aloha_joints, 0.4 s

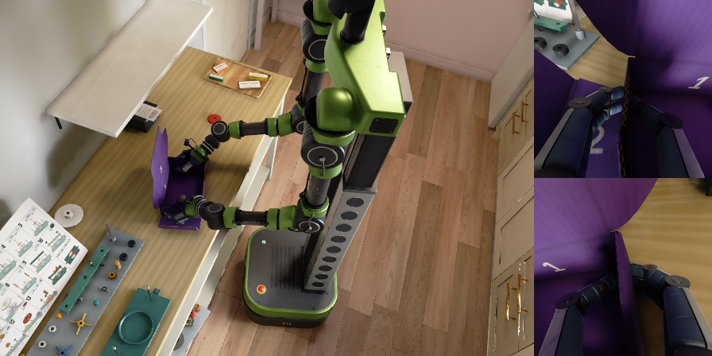R joints -3 -7 86 68 -46 42, 565 -116 894, 76 8 -65, -1 -99 -13, 13, tips 0 -13 142, 12 15 145, -12 18 145. L joints -6 -10 86 68 -39 31, 560 117 896, 84 -1 -55, -1 -100 0, 0, tips 0 9 144, 12 -5 146, -12 -5 145. Torso joints 771. Base. Camera 286 1043 2434, -5 -59 -80, -99 -4 9
[-0.105, -0.174, 1.502, 1.182, -0.682, 0.548, 0.00, 0.000, 0.009, 0.144, 0.012, -0.005, 0.146, -0.012, -0.005, 0.145, -0.051, -0.130, 1.496, 1.179, -0.811, 0.728, 0.10, 0.000, -0.013, 0.142, 0.012, 0.015, 0.145, -0.012, 0.018, 0.145, 0.771, 0.000, 0.000, 0.000]

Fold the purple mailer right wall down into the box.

[-0.104, -0.170, 1.475, 1.234, -0.667, 0.479, 0.00, 0.000, -0.019, 0.127, 0.012, 0.016, 0.133, -0.012, 0.018, 0.133, -0.119, -0.133, 1.507, 0.949, -0.744, 0.774, 0.00, 0.000, 0.007, 0.133, 0.012, -0.008, 0.134, -0.012, -0.007, 0.133, 0.770, 0.000, 0.000, -0.001]
